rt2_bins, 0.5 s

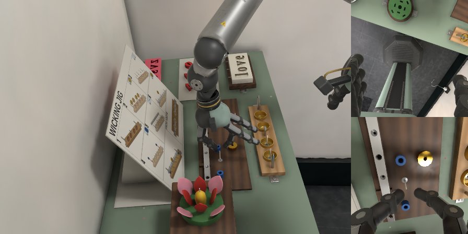R 499 -366 72, -13 4 -99, -96 23 13, 13, tips 0 -17 145, 23 102 129, 0 14 147, -23 99 132. L 330 -66 335, 0 0 -100, 0 -100 0, 126, tips 0 76 145, 23 -74 147, 0 -74 147, -23 -74 147. Base. Camera 698 357 800, -9 -77 -63, -97 22 -12

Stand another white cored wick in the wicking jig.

0 129 128 128 128 128 127 228 128 128 128 128 128 128 128 128 128 128 128 128 128 128 128 128 128 128 0 128 128 128 128 128 128 128 128 128 128 128 128 128 128 128
